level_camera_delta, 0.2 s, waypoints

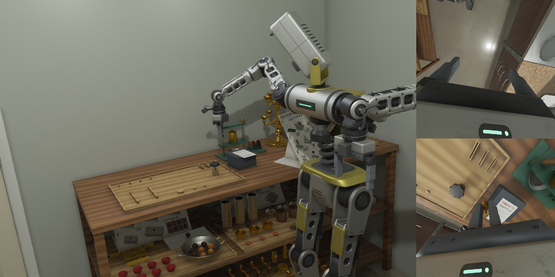R 16 586 2047, 0 100 0, 26 0 96, 14. L 379 475 1097, 0 100 0, 42 0 -91, 110. Base. Camera 774, -2 28 96, 100 9 0

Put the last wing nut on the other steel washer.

R510483550500517500492 L500500500 B500500500
